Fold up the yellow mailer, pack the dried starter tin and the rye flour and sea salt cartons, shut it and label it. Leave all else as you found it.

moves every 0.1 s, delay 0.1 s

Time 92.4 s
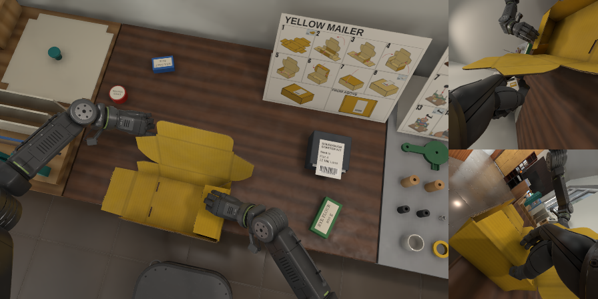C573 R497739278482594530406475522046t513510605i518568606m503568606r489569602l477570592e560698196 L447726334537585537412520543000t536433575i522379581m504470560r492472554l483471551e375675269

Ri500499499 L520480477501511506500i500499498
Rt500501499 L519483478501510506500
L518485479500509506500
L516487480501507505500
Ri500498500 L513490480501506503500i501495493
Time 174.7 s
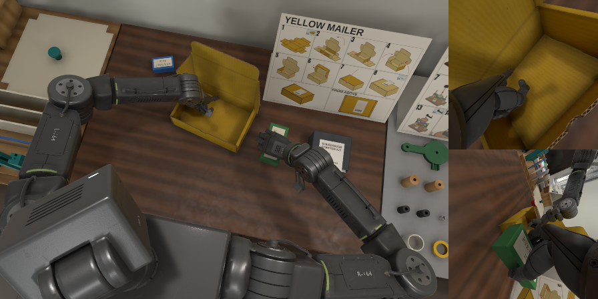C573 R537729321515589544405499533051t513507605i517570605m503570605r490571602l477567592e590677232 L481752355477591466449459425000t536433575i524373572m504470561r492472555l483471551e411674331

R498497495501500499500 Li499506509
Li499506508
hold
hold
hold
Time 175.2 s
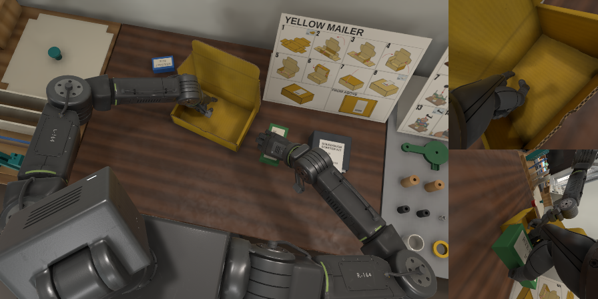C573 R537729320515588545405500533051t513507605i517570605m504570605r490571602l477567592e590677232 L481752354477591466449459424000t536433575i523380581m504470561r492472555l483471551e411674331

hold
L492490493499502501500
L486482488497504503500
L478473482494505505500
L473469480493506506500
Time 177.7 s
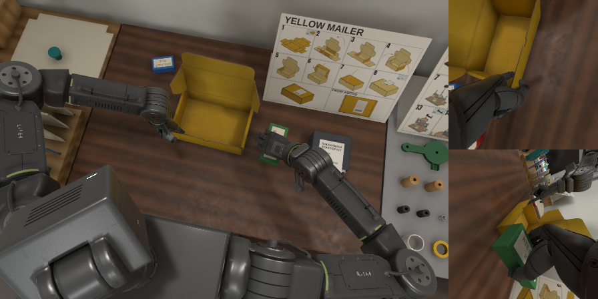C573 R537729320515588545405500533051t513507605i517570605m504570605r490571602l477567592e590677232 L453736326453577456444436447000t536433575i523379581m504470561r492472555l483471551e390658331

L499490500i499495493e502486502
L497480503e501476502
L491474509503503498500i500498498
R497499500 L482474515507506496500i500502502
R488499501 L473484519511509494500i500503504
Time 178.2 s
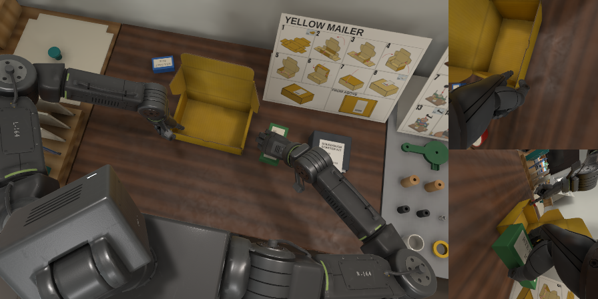C573 R537729320515588545405500533051t513507605i517570605m504570605r490571602l477567592e590677232 L452731327453577457444437447000t536433575i522376577m504470561r492472555l483471551e389651331

R475499504 L467494521513511492500i500503503
R459500507500499500500 L463502523514512492500
R448500509500498500500 L462504524515512492500
R441500510 L462505525515512492500
R439499511501498500500 L464505524515512492500
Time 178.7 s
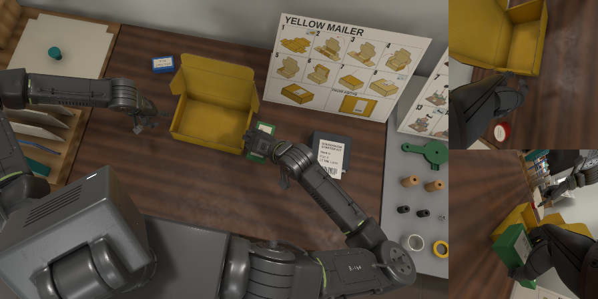C573 R525729322515588544405500532050t513507605i517570605m504570605r490571602l477567592e585688238 L438728338458589480429454447000t536433575i522380581m504470561r492472555l483471551e372649322

R438499511501498500500 L467504523514512492500
R439500511 L471503520513510493500
R439500510500498500500 L481502513509507496500
R440500511
R444501516500498500500
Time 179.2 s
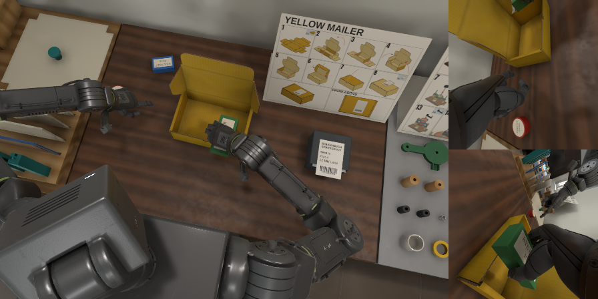C573 R498730328514588545404500529050t513507605i517570605m504570605r490571602l477567592e567706254 L425730349467594505416473452000t536433575i522380581m504470561r492472555l483471551e358651309

R451503522
R467505530
R483507535
R495507537501499501500
R501507533
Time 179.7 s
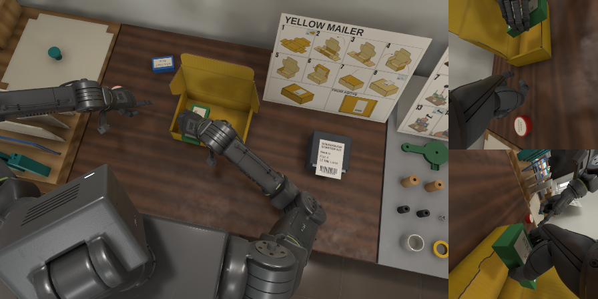C573 R479732339514588545404501528050t513507605i517570605m504570605r490571602l477567592e549712269 L424730349467594506416474453000t536433575i522380581m504470561r492472555l483471551e357651309

R503504521
hold
R502499502
hold
hold
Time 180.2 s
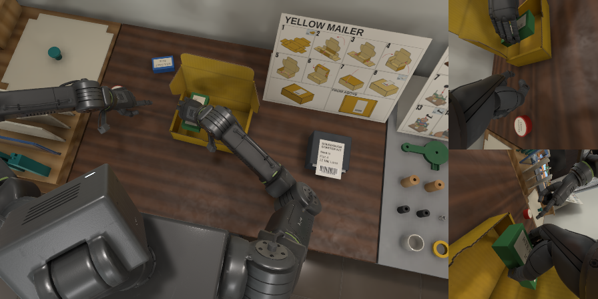C573 R479734348513588545404500527050t513507605i517570605m504570605r490571602l477567592e547710273 L425730349467594506416474453000t536433575i522380581m504470561r492472555l483471551e357651309

hold
Rt499521497
R502499498 L502499499
R503499498 L503499499
hold
hold
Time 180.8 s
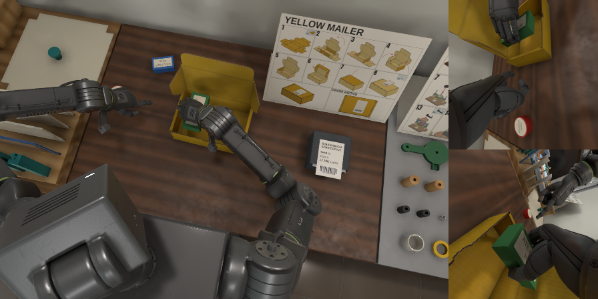C573 R479734348513588545404500527050t513507605i517570605m504570605r490571602l477567592e548710273 L425730349467594506416474453000t536433575i522380581m504470561r492472555l483471551e357651309

hold
R501511500
R501522501
R501533502500499500500
R501537502
R501537501
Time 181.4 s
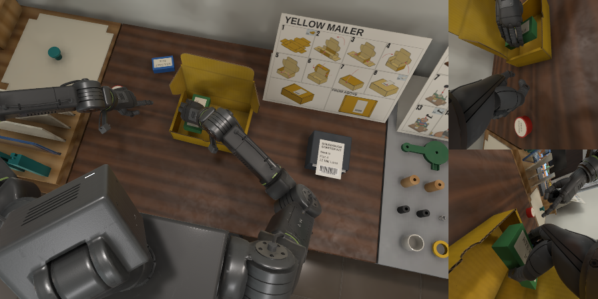C573 R479740349513588545404500527050t513507605i517570605m504570605r490571602l477567592e547711272 L425730349467594506416474453000t536433575i522380581m504470561r492472555l483471551e358651309

R501534500
R501527499
R501520498
R501511499
hold
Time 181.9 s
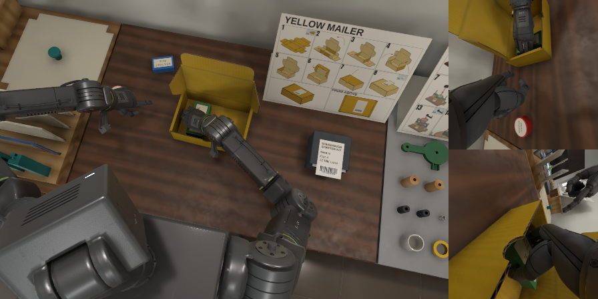C573 R480754350512588545403500526050t513507605i517570605m504570605r490571602l477567592e545713269 L425730349467594506416474453000t536433575i522380581m504470561r492472555l483471551e358651309

R500500499
hold
hold
Rt500511500i500494500m500497500r500499500 L504499507502502499500t496530523i497531521m500486533r499490532l499495524
Rt501500500i500501500m500500501r500500501 L509498517504505498500t482556530i496544524m499460545r497458547l495474540
Rt500499500m500501500r500501500l500501500 L515498530506509496500t480560526i496535519m499454539r497454542l492450536
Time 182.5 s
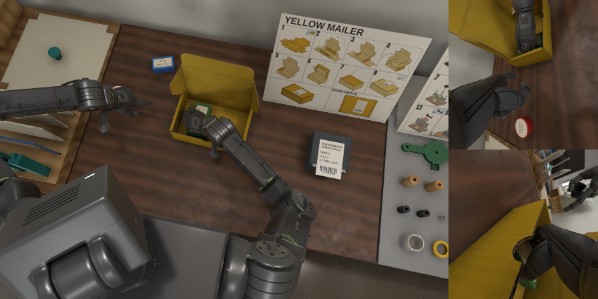C573 R479756350512588546403500526051t513506605i517570605m504571605r490571602l477567592e545714269 L426730351468594508415475453000t536443586i521393593m504468577r491472571l485471563e358651310

Rt500499500i500502500m500502500r500502500l500502500 L519498540509513495500t480551511i498513507m499461516r499453519l492451516
Rt500499500i500502500m500503499r500503499l500503500 L522498547511515495500t489533500i499495500m499472502r500469503l500467499
Rt500498500i500503500m500503500r500503500l500504500 L523497550512516494500t494520498m500482500r500481500l502486495e523498521
Rt500493500i500510500m500508500r500508500l500509499 L524496552512516494500i500496499l502491496
Rt500494500i501511500l500510498 L524496553512516494500r500496499l501494497
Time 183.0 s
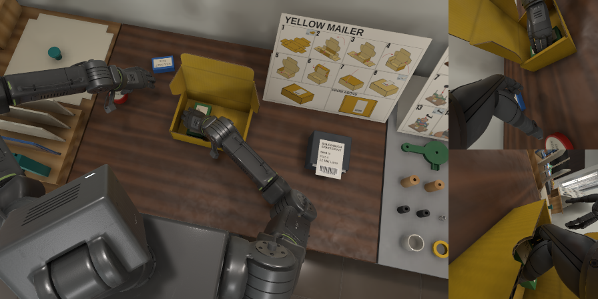C573 R479756350512588545403500526058t513503605i517572605m504574605r490574602l477570592e545714269 L435730370478594525406487469080t513508604i518412604m503413606r490412603l476418589e365651317

Rt500496500i501510499 L523497553512516494500
R501498499i501503500 L522498552512515494500
R501490499i500499500e499500501 L520503551511511495500l500499499
R501480499i500497500 L517510548509505496500
R500469499 L511516539506500497500
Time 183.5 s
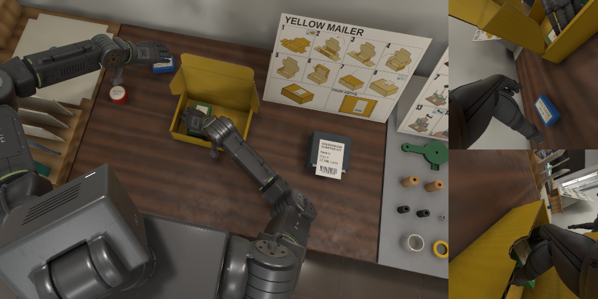C573 R480754350512588545403500526071t513498605i518582605m504580605r490581602l477579590e545714269 L445730394493590543401498489080t512510603i518411604m503410605r490410602l476413586e378655325

R500462498 L506517529504496499500
R501455495500501500500 L502512516
R505451490499502501500
R515458477498507504500
R525468464496512506500
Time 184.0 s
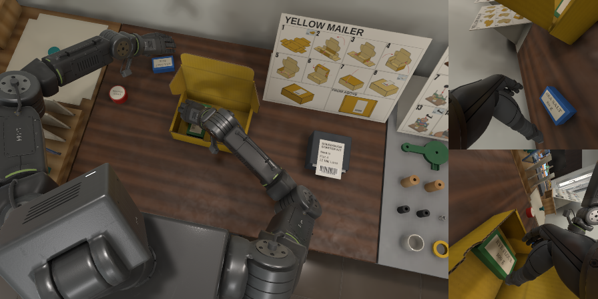C573 R480736348512588545404499528070t513498605i518580605m504580605r490581602l477579590e547711271 L447735405493588546401500486080t512510603i518411604m503410605r490410602l477415587e387664328

R531478455495515508500
R533483453495516508500
R529487459496514507500
R524490468497512506500
R524494479497511506500
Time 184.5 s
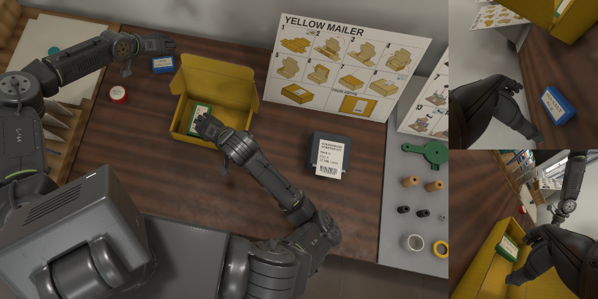C573 R493727330511592537413491548070t513498605i518580605m504580605r490581602l477579590e559712256 L447735404493588547401500486080t512510603i518411604m503410605r490410602l477414587e387664328

R528497486496512507500
R534498489496515508500e516494471
R539497490496518509500e516492468
R542497489496519510500e517489466
R543497489496520510500e518486466
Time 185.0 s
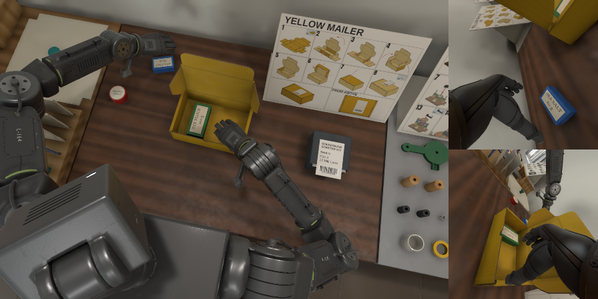C573 R507725323507595530427484566070t513498605i518580605m504580605r490581602l477579590e566709243 L447735405493588547401500486080t512510603i518411604m503410605r490410602l477414587e387665328

R544497489495520510500e517484466
R544497489495520510500
R544497489496519510500
R542497490496519510500
R539497490496518509500
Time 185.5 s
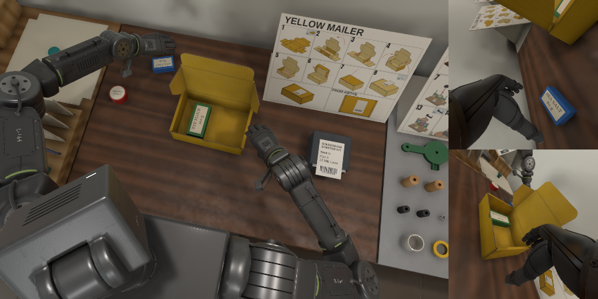C573 R526724319498597523452479585070t513498605i518580605m504580605r490581602l477579590e574702227 L447735405493588547401500486080t512510603i518411604m503410605r490410602l477413587e387664328

R533498492497515507500
R522499494498510504500
R510499497499505502500
hold
R500500499
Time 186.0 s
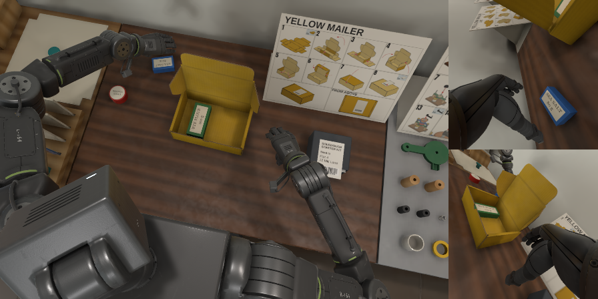C573 R536724316493598520470479593070t513498605i518580605m504580605r490581602l477579590e577696218 L447735404493588547401500486080t512510603i518411604m503410605r490410602l477413586e387664328

hold
hold
hold
R499499499 L499499499
R498500499 L498498499
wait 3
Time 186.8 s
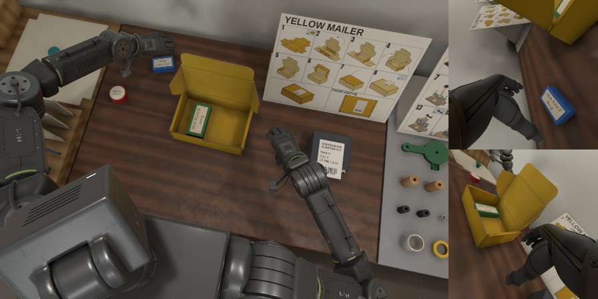C573 R536724316494598520470479593070t513498605i518580605m504580605r490581602l477579590e576696218 L447735405493588547401500486080t512510603i518411604m503410605r490410602l477413586e387664328

L501510498
R500499499 L501520498
L502531498500501500500
L502535498
L501534498
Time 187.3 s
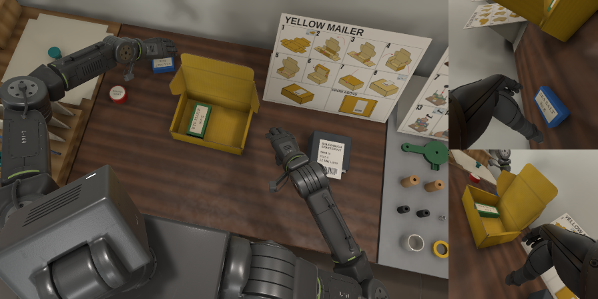C573 R536724316494598520470479593070t513498605i518580605m504580605r490581602l477579590e576696218 L448742404493588546401500486080t512510603i518411604m503410605r490410602l477413586e389669328

L500530498
L500526499
L500523499
L500515499
hold
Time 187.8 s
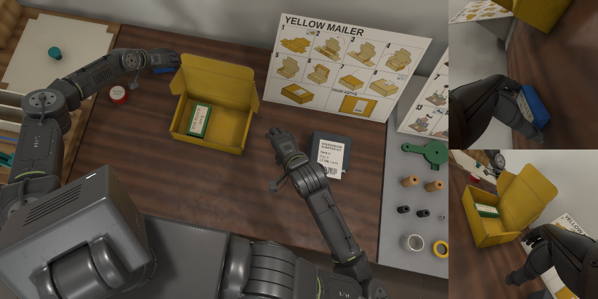C573 R536724316494598520470479593070t513498605i518580605m504580605r490581602l477579590e576696218 L448755404494588546401500487080t512510603i518411604m503410605r490410602l477413586e395680326

hold
hold
Lt500493501m500503500r500503500l500503501
Lt500490501m500505500r500505500l500504502
Lt500494501r500505500l500504502
Lt500499501m500505500r500505500l500505502
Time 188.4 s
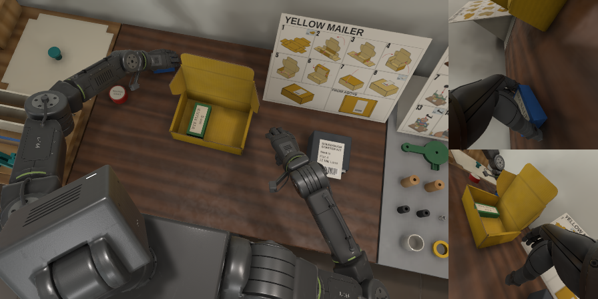C573 R536724316494598520470479593070t513498605i518580605m504580605r490581602l477579590e576696218 L448756404494588547401500487080t512506604i518410604m504413605r490412602l477417588e396682325

Lm500505500r500505500l500505502
Lr500505500l500506502
Lt501498501m500505500r500505500l499505501
Lt501493502i500503501m500501500r500501500l499493497
Lt501484503i500507502m500502500r500501500
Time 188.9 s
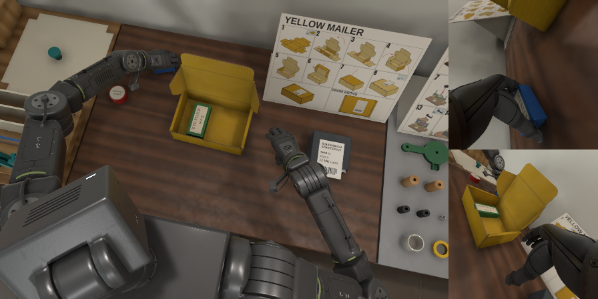C573 R536724316494598520470479593070t513498605i518580605m504580605r490581602l477579590e576696218 L448756404494588547401500487080t512509604i518410604m504418605r490418602l478428593e396682325

Lt501475504i500510503m500503500r500502500
Lt501475503i500509503m500505500
Lt501479502i500509502m500507500r500505501
Lt501481502i500511503
Lt500482502i500512503r500505501
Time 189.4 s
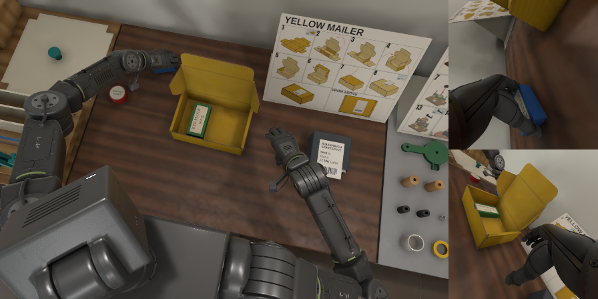C573 R536724316494598520470479593070t513498605i518580605m504580605r490581602l477579590e576696218 L448756404494588547401500487076t512504605i517411604m504418605r490418602l477421590e396681326

Lt500481502i500510503
hold
L499499499e501497502
L499489499e495489504
L499475499e488480505
L499458499e482468507
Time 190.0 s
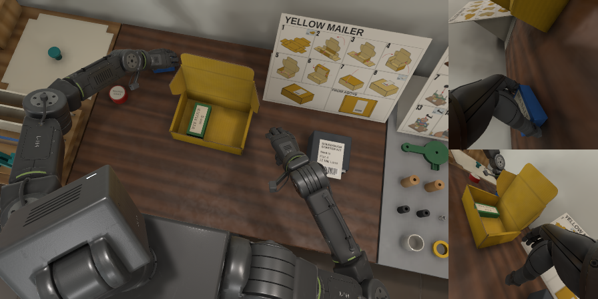C573 R536724316494598520470479593070t513498605i518580605m504580605r490581602l477579590e576696218 L448754404494588547401500487075t512504605i517412605m503419605r489419602l477421590e396680326

L499447498500501500500e479460505
L498441493500502500500e477457505
L497444486500504500500e473459498
L494459469499506500500e467467491
L491476453499509499500e463475485
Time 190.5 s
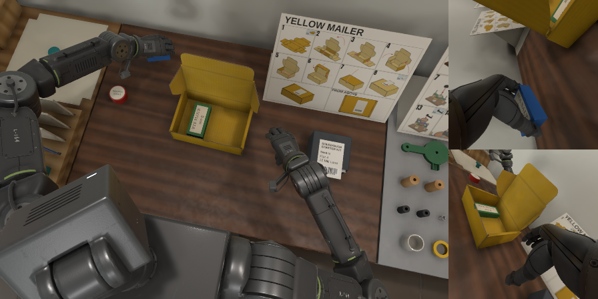C573 R536724316494598520470479593070t513498605i518580605m504580605r490581602l477579590e576696218 L447732402495588548401500490075t512504605i517412605m503419605r489419602l477420590e386663328

L489490442499509499500
L488496438499508500500
L488499437499507500500
L489499437499507500500
L489499437499507500500
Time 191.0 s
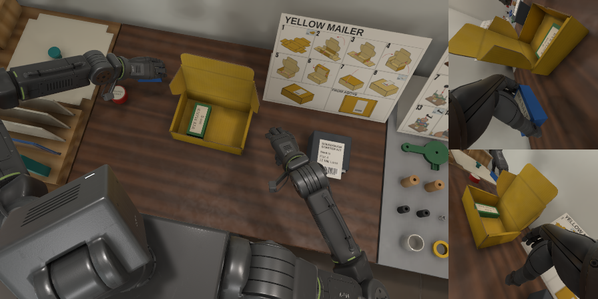C573 R536724316494598520470479593070t513498605i518580605m504580605r490581602l477579590e576696218 L442728377501588548400500502075t512504605i517412605m503419605r489419602l477420590e369654320

L489500436499507500500t499481502
L492500436499507500500
L498500437500507500500
L513500443500506500500
L528501450500506500500
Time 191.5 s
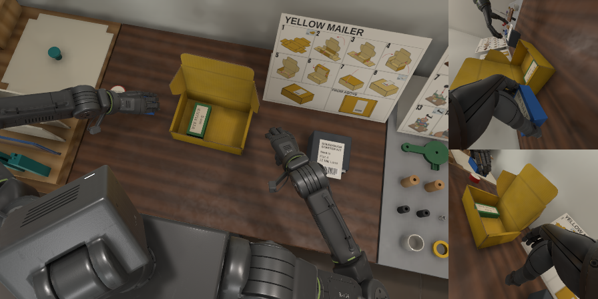C573 R536724316494598520470479593070t513498605i518580605m504580605r490581602l477579590e576696218 L439728350505588547401500512075t512504605i517412605m503419605r489419602l477420590e355655306

L544501462499506500500
L553501473499505500500
L559500480500504499500e538521535
L560500483500504499500
L560500483500504499500
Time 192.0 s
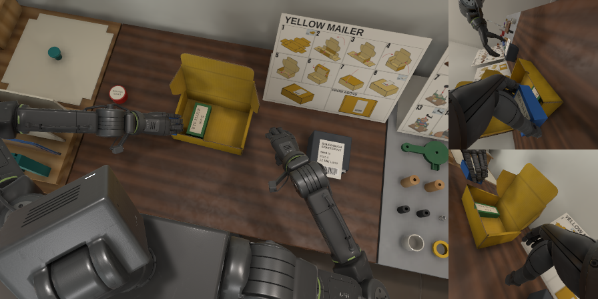C573 R536724316494598520470479593070t513498605i518580605m504580605r490581602l477579590e576696218 L460729336509588546402500519075t512504605i517412605m503419605r489419602l477420590e362663312

L559500483500504500500
L559500483
L558501486500503499500
L554503496500503499500
L547506507t498481502i500508502
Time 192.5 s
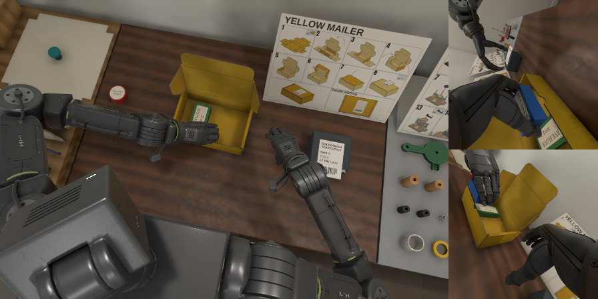C573 R536724316494598520470479593070t513498605i518580605m504580605r490581602l477579590e576696218 L486730329511589545403500524075t512504605i517412605m503419605r489419602l477420590e385672325

L535509517
L524509521501501499500
L512506516
hold
hold
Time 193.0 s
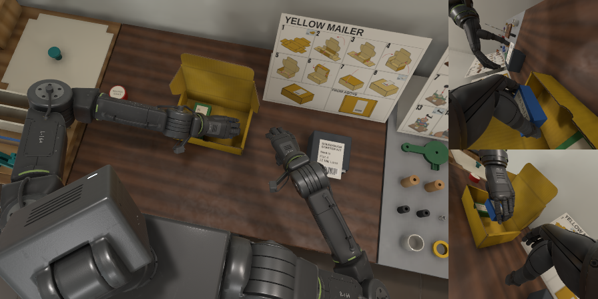C573 R536724316494598520470479593070t513498605i518580605m504580605r490581602l477579590e576696218 L499733336512588545403500526076t511504605i518412605m503419605r489419602l477420590e400675329

hold
L499499500
Lt501481502
L500505501e503499501
L500516502
L501527503
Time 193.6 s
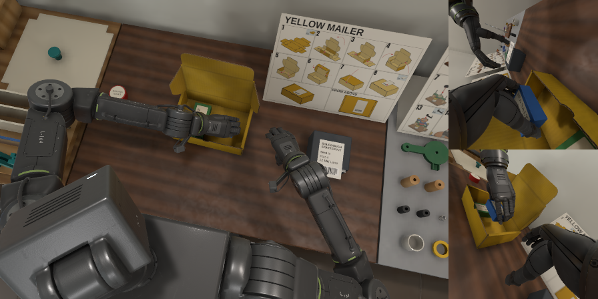C573 R536724316494598520470479593070t513498605i518580605m504580605r490581602l477579590e576696218 L499734336512588545403500526076t511504605i518412605m503419605r489419602l477420590e400675329

L502535503
L502537502
L501536501
L499531500
L499524499
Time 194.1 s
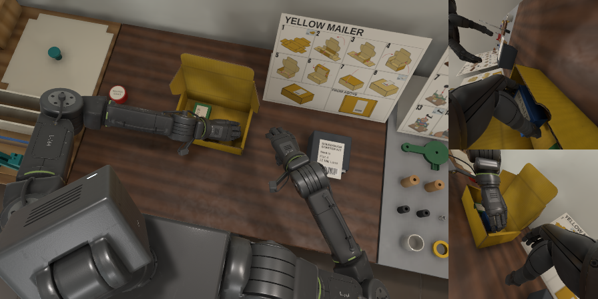C573 R536724316494598520470479593070t513498605i518580605m504580605r490581602l477579590e576696218 L500748338512588545403500526076t511505604i518412605m503419605r489419602l477420590e403683327

L499516499
L499508499
hold
hold
L499499499
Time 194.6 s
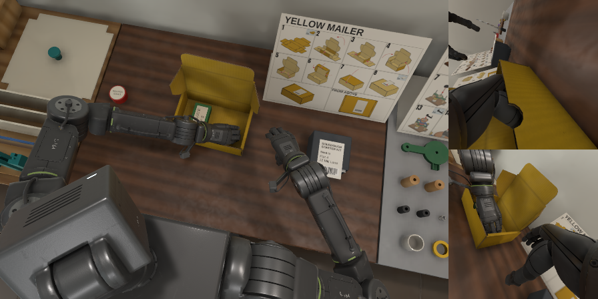C573 R536724316494598520470479593070t513498605i518580605m504580605r490581602l477579590e576696218 L500755338513588545403500526076t511505604i517412605m503420605r489419602l477420590e404687325

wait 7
Lt501482503i500506502
L499499499500500500500t501491502i500503501m500502500r500501500l500499500
Lt500499500i500499500m500499500r500499500
Lt499500500
Lt500501500i500499500m500499500r500499500l500499499
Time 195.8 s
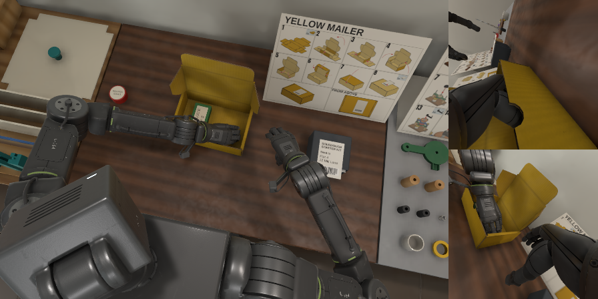C573 R536724316494598520470479593070t513498605i518580605m504580605r490581602l477579590e576696218 L500755338512589545403500526078t512506604i517412604m503419605r489418602l477419589e404686325

Lt500501500m500498500r500498500l500498499
Lt500501500m500496500r500496500l500497498
Lt500501500r500496500l500498499
hold
Lm500499500
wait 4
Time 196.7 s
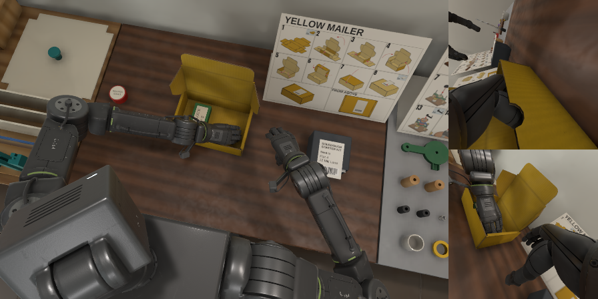C573 R536724316494598520470479593070t513498605i518580605m504580605r490581602l477579590e576696218 L500755338512588545403500526080t511510603i517410604m503414606r489414602l477416588e404686325

Lt501500500
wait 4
L499494499
L499486500
L499475500
L499467499m500496500r500497500l500497499
L498459499
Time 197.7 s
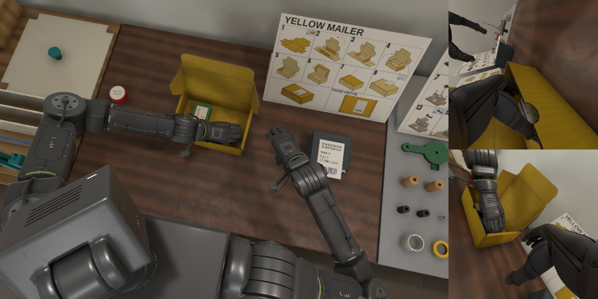C573 R536724316494598520470479593070t513498605i518580605m504580605r490581602l477579590e576696218 L500749338512588545403500526080t512510603i517411604m503414606r489413602l477416588e404684326

L496453498500499500500r500497500l500497498
L485455497499497500500l500498499
L468464498498493500500
L452475498498489500500
L443483499497486500500
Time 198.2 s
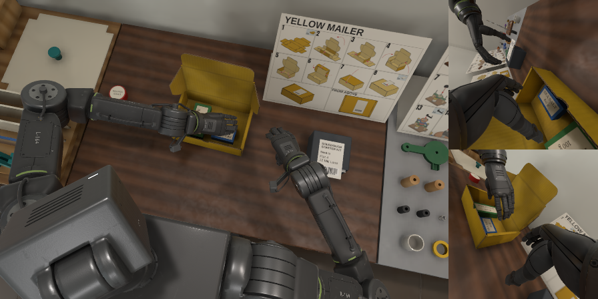C573 R537724316494598520470479593070t513498605i518580605m504580605r490581602l477579590e576696218 L494732337510589545402501521080t512510603i517411604m503410606r489410602l476412586e397675328

L439489500497486500500e446488480
L438492503496485500500
L438494509496485500500
L439496514496485500500t501500500
L441499520497486500500
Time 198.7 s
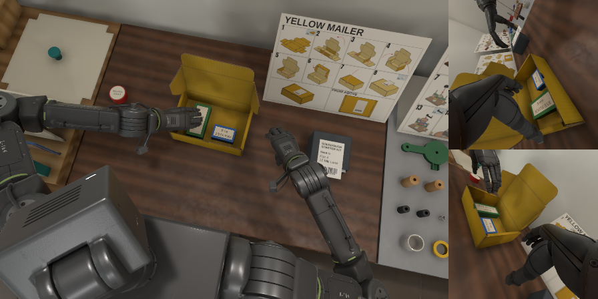C573 R536724316494598520470479593070t513498605i518580605m504580605r490581602l477579590e576696218 L467727339501591541400502499080t512510603i517411604m503410606r489410602l476412586e373670319

L443502526497486500500
L446504531497487500500
L448504534497487500500
L449505536497488500500
L450505536497487500500
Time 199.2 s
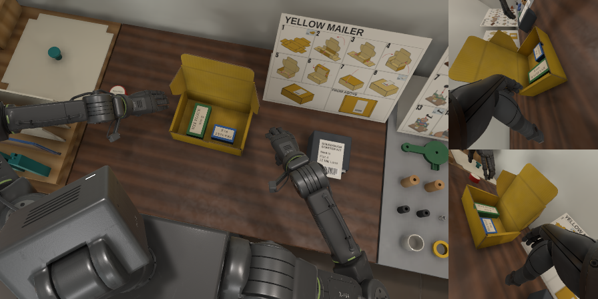C573 R536724316494598520470479593070t513498605i518580605m504580605r490581602l477579590e576696218 L443728352494593536402502479080t513510603i517411604m503410606r489410602l476412586e358664308

L450505536497487500500e490488490
L449504536498487500500
L450504536498488500500
L451505535498488500500
L459507529498490500500
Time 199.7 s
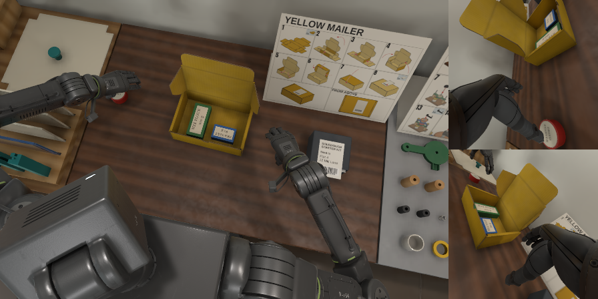C573 R536724316494598520470479593070t513498605i518580605m504580605r490581602l477579590e576696218 L420731368488595530408501461080t513510603i517411604m503410606r489410602l476412586e353659303

L470512520499493500500
L483512511499496500500
hold
L498502501500499501500
hold
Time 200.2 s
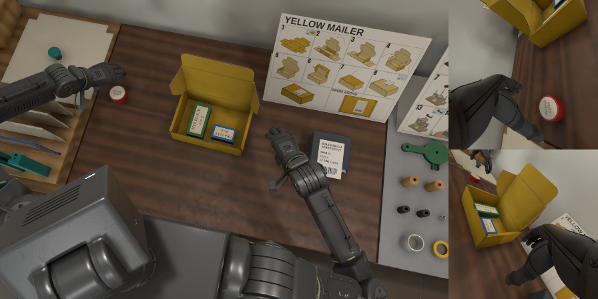C573 R536724316494598520470479593070t513498605i518580605m504580605r490581602l477579590e576696218 L410735375486595527412500453080t513510603i517411604m503410606r489410602l476412586e353659303

hold
hold
hold
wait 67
L501509498
L501520498
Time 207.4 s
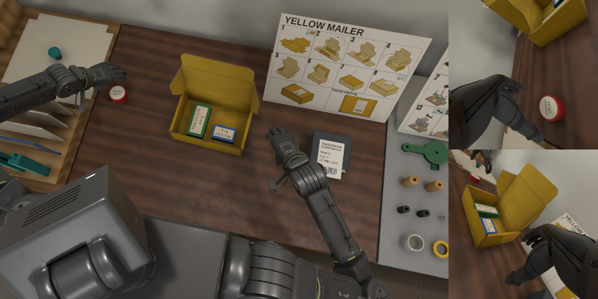C573 R536724316494598520470479593070t513498605i518580605m504580605r490581602l477579590e576696218 L410735376485595527412500453080t513510603i517411604m503410606r489410602l476412586e353659303

L502531498
L501535498
L501534498
L500530498
L500526499
